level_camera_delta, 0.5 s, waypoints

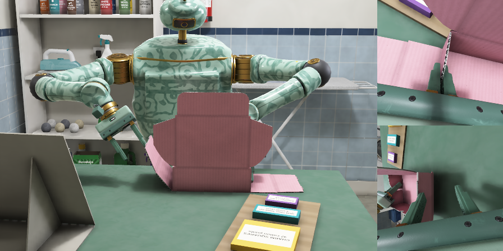R -158 393 1317, 57 75 -34, -82 54 -19, 58. L 177 475 1305, -2 79 -62, -100 0 3, 2. Base. Camera 500, 0 24 97, 100 0 0

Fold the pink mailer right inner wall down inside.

R577478495500499498500 L500503500500500499498 B500500500
